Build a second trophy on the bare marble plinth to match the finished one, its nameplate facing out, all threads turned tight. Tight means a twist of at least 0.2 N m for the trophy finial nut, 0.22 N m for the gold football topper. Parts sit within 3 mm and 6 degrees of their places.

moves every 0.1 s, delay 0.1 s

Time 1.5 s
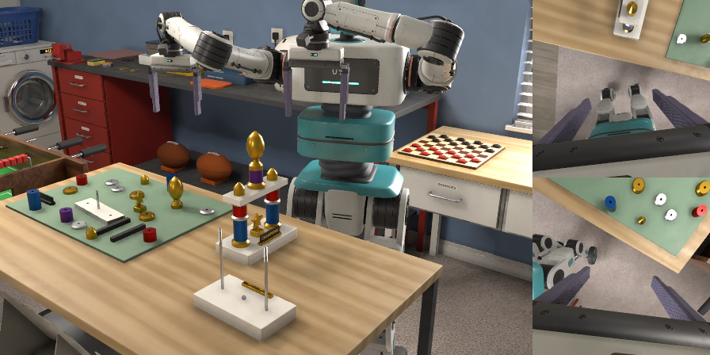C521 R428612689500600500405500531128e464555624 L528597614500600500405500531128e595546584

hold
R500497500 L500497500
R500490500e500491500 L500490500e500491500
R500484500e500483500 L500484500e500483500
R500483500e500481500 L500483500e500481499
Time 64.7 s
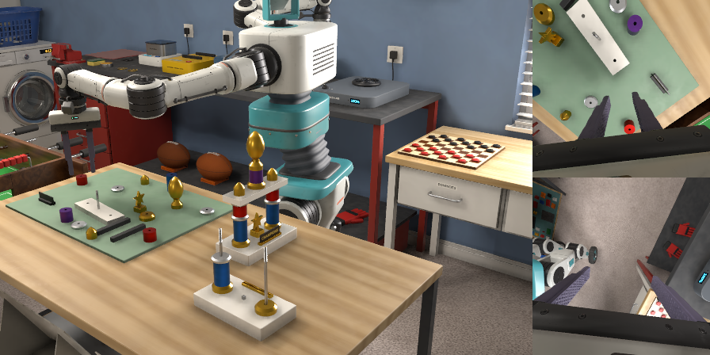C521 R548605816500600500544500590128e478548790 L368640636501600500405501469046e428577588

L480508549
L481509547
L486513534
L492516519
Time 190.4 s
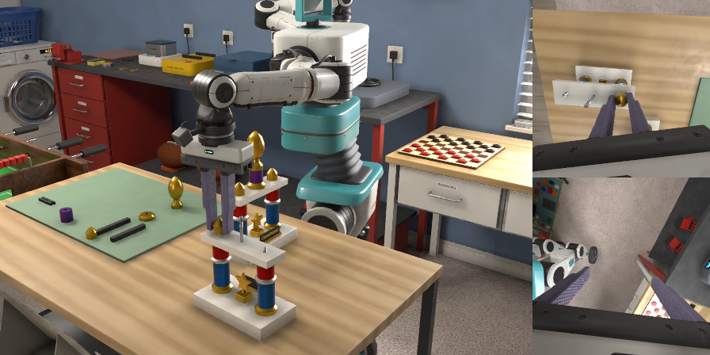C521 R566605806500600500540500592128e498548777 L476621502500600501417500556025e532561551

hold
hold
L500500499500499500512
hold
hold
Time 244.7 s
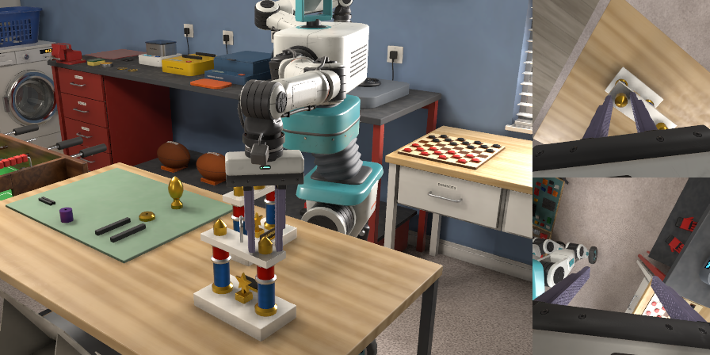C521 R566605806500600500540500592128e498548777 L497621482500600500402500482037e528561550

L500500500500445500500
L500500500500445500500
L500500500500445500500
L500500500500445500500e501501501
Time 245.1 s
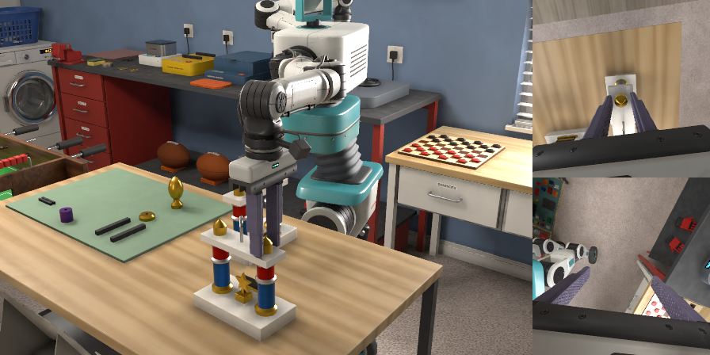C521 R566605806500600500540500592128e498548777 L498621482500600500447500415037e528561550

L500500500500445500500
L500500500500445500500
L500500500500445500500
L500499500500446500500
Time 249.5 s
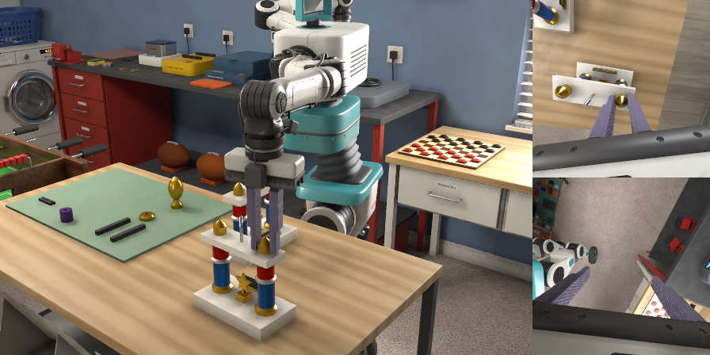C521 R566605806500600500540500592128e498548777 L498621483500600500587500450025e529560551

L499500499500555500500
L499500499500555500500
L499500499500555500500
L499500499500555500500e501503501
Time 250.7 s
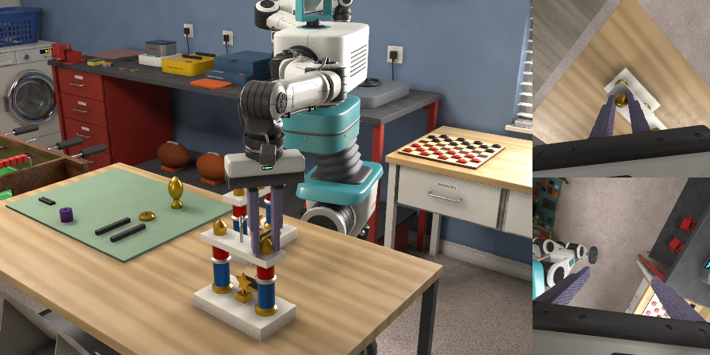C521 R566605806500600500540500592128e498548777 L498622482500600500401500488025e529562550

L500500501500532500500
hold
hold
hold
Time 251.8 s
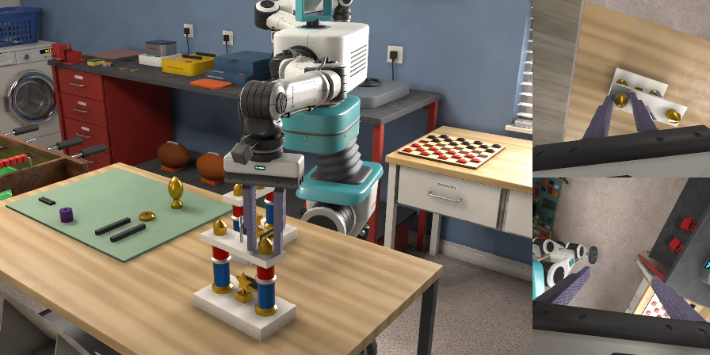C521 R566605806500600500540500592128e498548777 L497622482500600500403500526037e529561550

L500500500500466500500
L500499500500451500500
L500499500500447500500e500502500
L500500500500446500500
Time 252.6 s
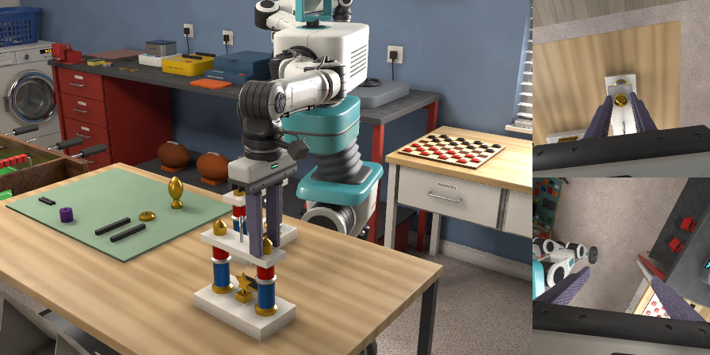C521 R566605806500600500540500592128e498548777 L497622482500600500445500416037e529561550

L500500500500446501500e501501500
L500500500500447500500
L500500500500447500500
L499500500499446500500
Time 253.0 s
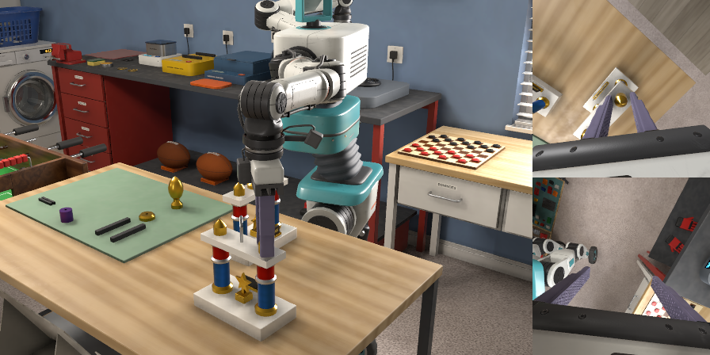C521 R566605806500600500540500592128e498549777 L498622482500600500524500403037e528560550

L501500500499446500500e503500500
L501500500500446500500
L500500500500446500500
L499500500500446500500
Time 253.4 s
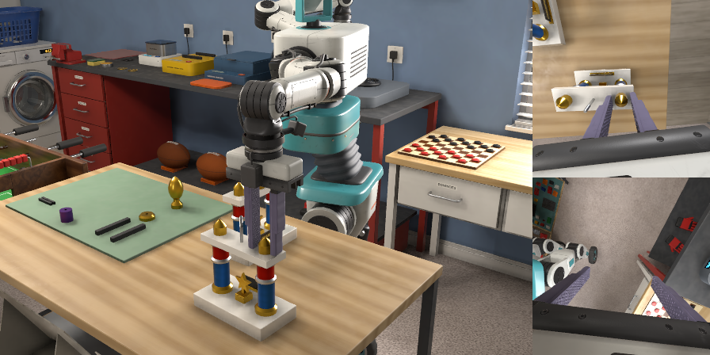C521 R566605806500600500540500592128e498549777 L498622482500600500587500451037e528560551

L500500500500447500500e500502500
L500500500500447500500
L499500500500446500500
L500500500500446500500
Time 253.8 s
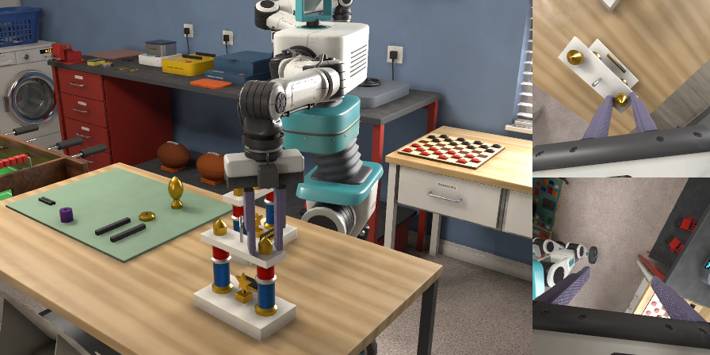C521 R566605806500600500540500592128e498548777 L497622482500600500596500530037e528560550

L500500501500446500500
L501500500500458500500
L500500500500480500500
hold
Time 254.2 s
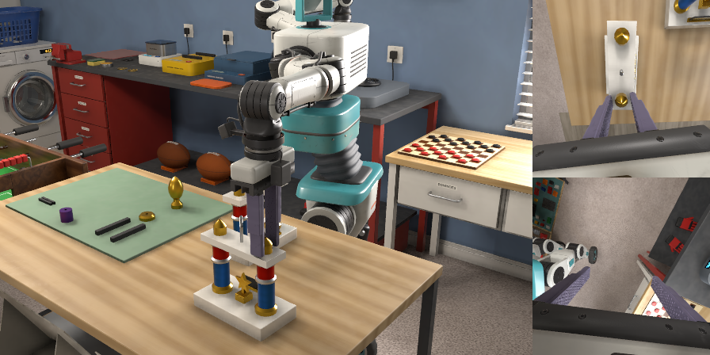C521 R566605806500600500540500592128e498548777 L497622482500600500550500587037e528559551

hold
L500500500500501500492
hold
L500500500500500500500
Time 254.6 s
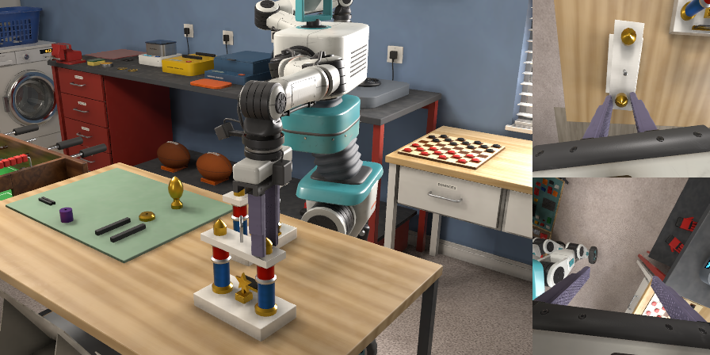C521 R566605806500600500540500592128e498548777 L497622482500600500546500589037e528559551

hold
L500500500500500500492
hold
L500500499500500500492
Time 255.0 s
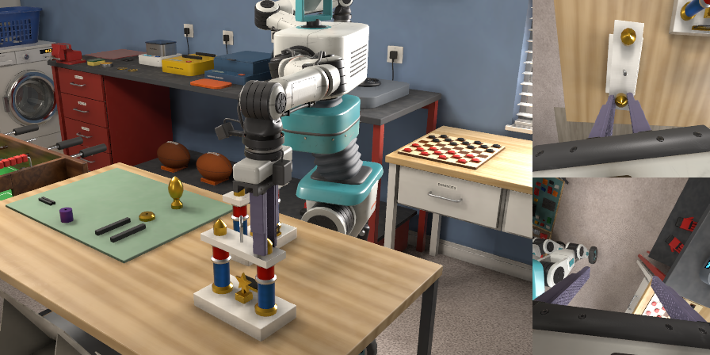C521 R566605806500600500540500592128e498548777 L497622482500600500546500589025e528559551

hold
L500500499500512500500
L500500499500534500500
L500500499500549500500e500504500
L500500499500554500500
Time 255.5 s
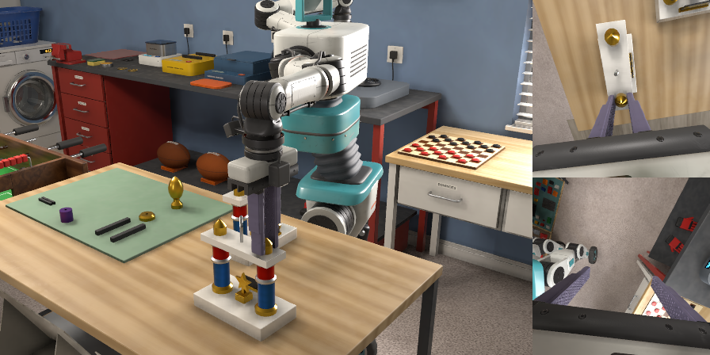C521 R566605806500600500540500592128e498548777 L497622482500600500572500569025e528559551

L500500499500554500500
L500500499500554500500
L500500499500555500500
L500500499500555500500
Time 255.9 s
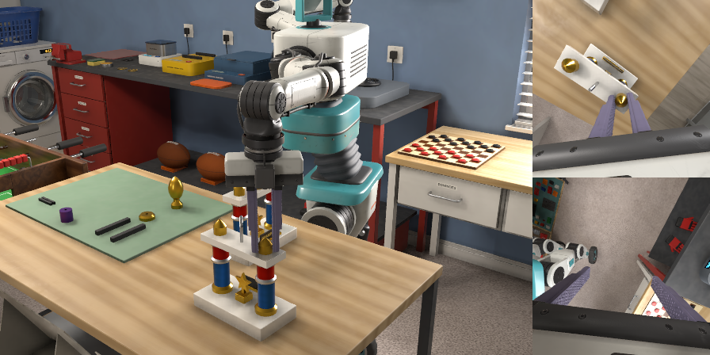C521 R566605806500600500540500592128e498548777 L498622483500600500600500495025e528560551

L500500499500555500500e501503501
L500500499500555500500
L499500499500554500500
L499500499500554501500
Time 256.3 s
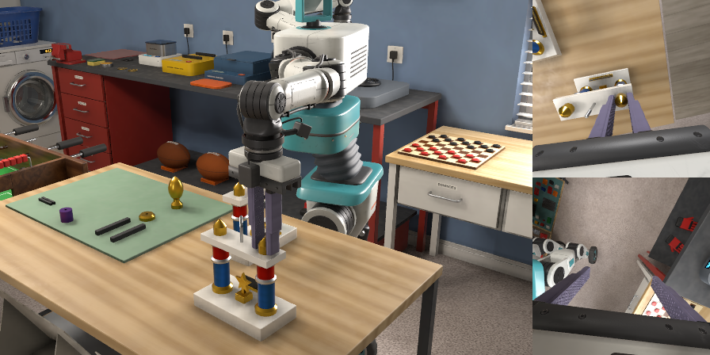C521 R566605806500600500540500592128e498549777 L498622482501600500564500423025e528560551

L499500499500555501500
L499500499500555500500e501503501
L499500499500554500500
L499500500500554500500
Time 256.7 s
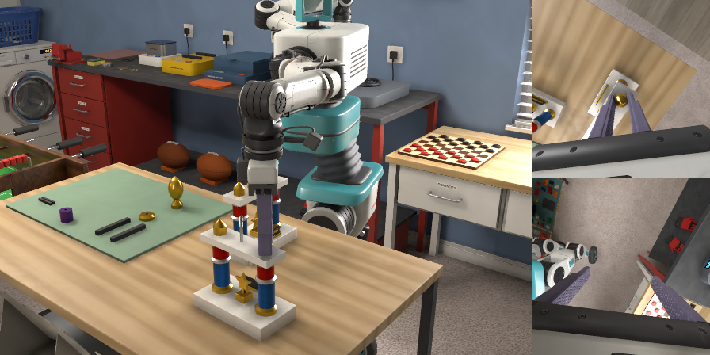C521 R566605806500600500540500592128e498548777 L498622482501600500488500401025e529561550

L499500500500542501500
L499500500500521501500
hold
hold
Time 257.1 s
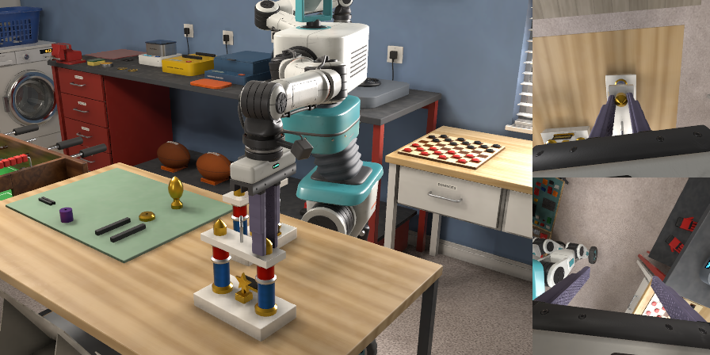C521 R566605806500600500540500592128e498548777 L497622482500600500442500418025e529561551

L500500499500513500500
L500500499500525500500
L500500499500519500500
hold
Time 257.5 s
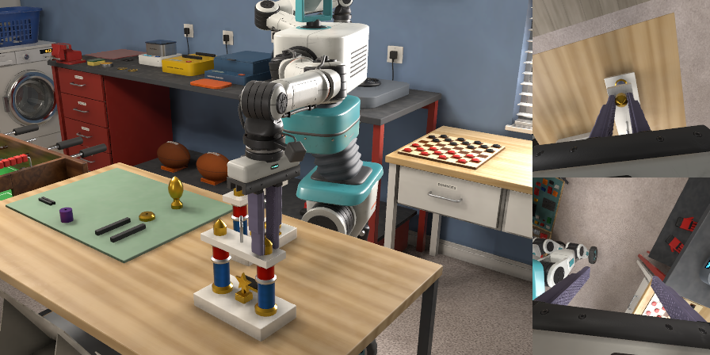C521 R566605806500600500540500592128e498548777 L498622482500600500426500432024e529561550

hold
L499500500499514500500
L499500500500526500500
L499500500500519500500
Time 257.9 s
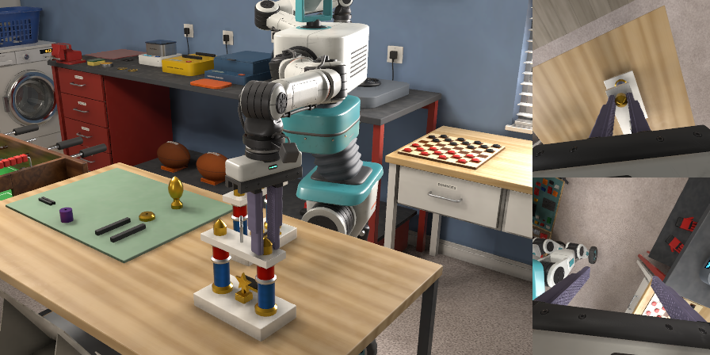C521 R566605806500600500540500592128e498548777 L498622482500600500417500445024e529561551

hold
hold
L500500500500501500514
hold
hold
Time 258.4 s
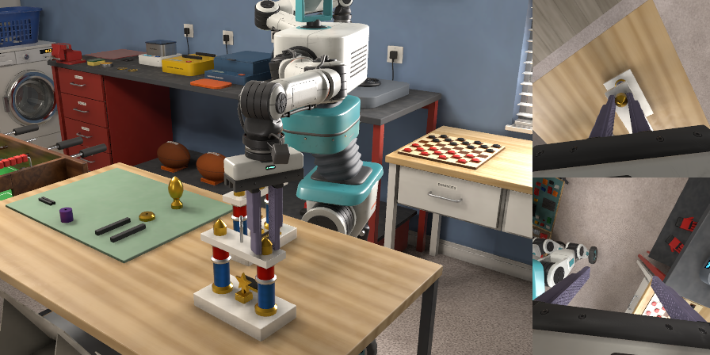C521 R566605806500600500540500592128e498548777 L498622482500600500411500454024e529561551

hold
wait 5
L501500500
hold
hold
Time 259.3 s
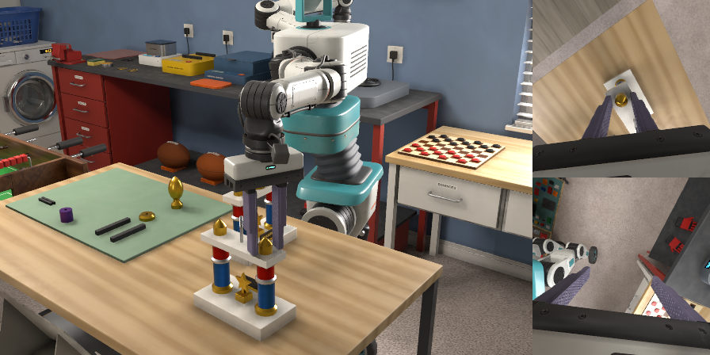C521 R566605806500600500540500592128e498548777 L498622482500600500411500455039e529561551

hold
L499489500
L498476502e497492500
L495465508
L489460516500500500518
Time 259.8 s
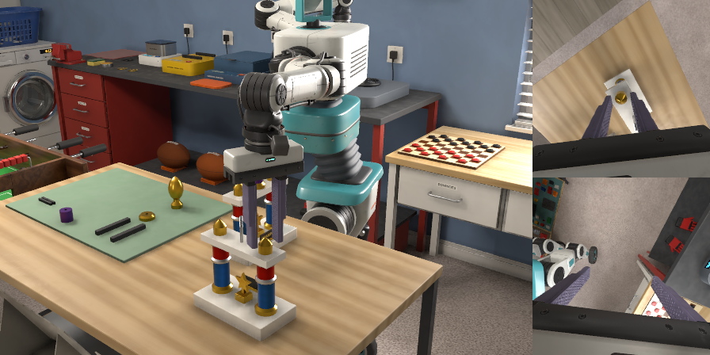C521 R566605806500600500540500592128e498548777 L497616483500600500411500455039e528559551

L481470528500501500500
L475485537
L472501541
L471511543501501500500
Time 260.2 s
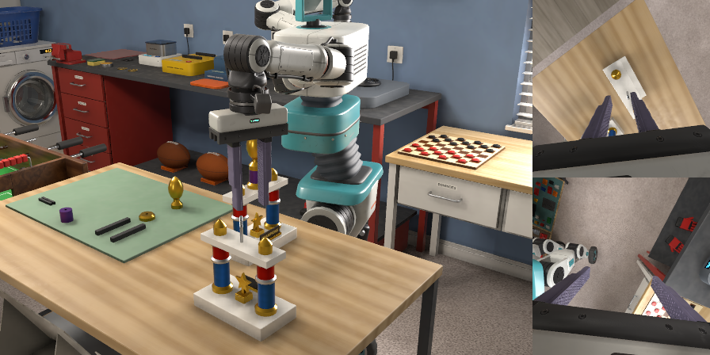C521 R566605806500600500540500592128e498548777 L490604494500600499410500455049e534552553

L471516543e510508502
L470517543501501501500e506510500
L470518542e502508499
L471518543e498506498
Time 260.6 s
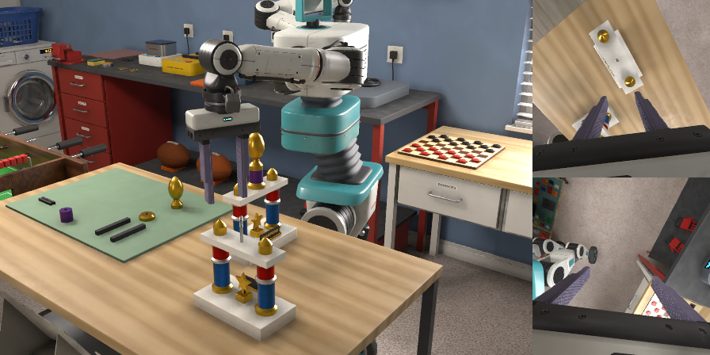C521 R566605806500600500540500592128e498548777 L477609512500600499410500457057e538555554

L471518543501501500500e492506496
L471517542501502500500e489506495
L470517542
L471516542
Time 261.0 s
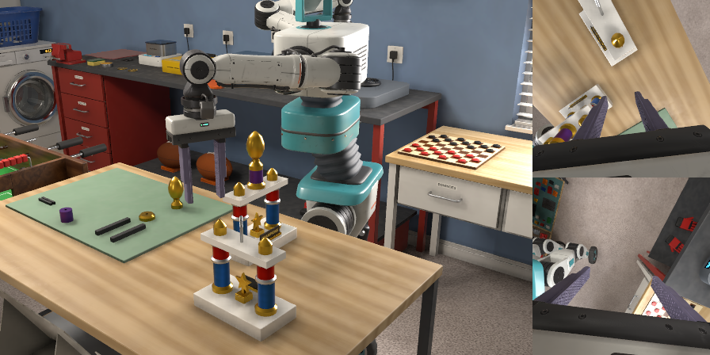C521 R566605806500600500540500592128e498548777 L464617531501600499409500458057e536557553

L471516542501501501500
L471517542
L471517542501501500500e472505494
L471516541501501500500e470509494
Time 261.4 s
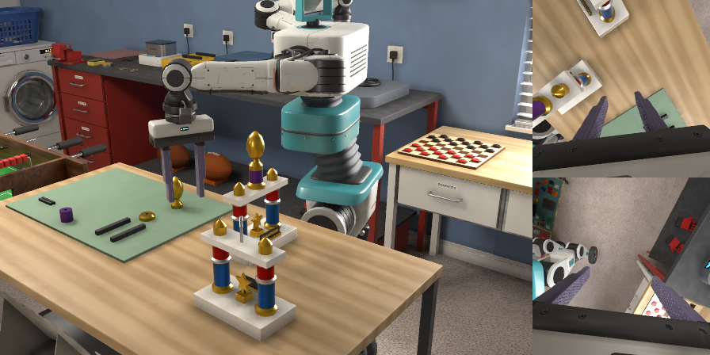C521 R566605806500600500540500592128e498548777 L452624549500600499409500459057e527558551

L471516541
L471516542500501501500
L472516542
L471516541501502500500
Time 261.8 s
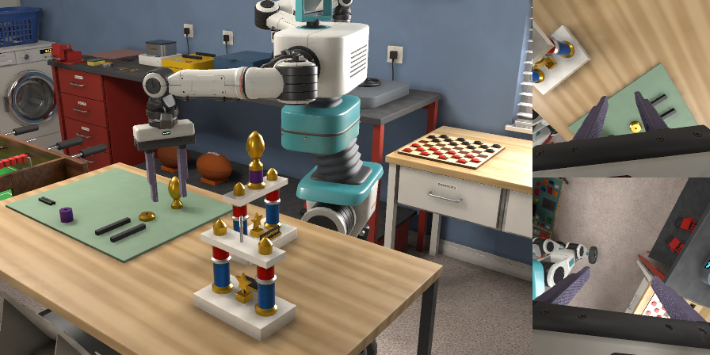C521 R566605806500600500540500592128e498548777 L439632568500600499408500460057e512561549

L471516541
L471517541500501501500
L473520539
L476523535
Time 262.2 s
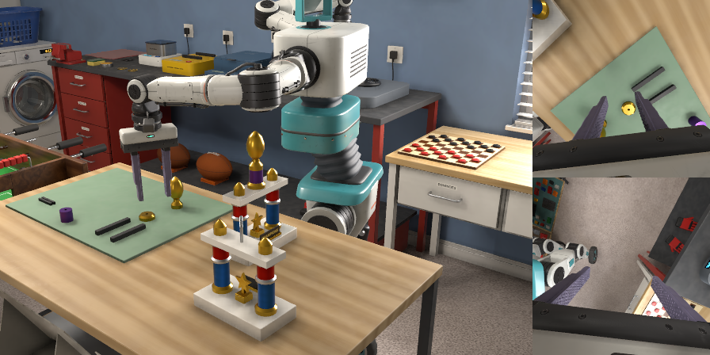C521 R566605806500600500540500592128e498548777 L427639586500600500408500462057e492565551

L485525523
L493523510
L498514502
hold
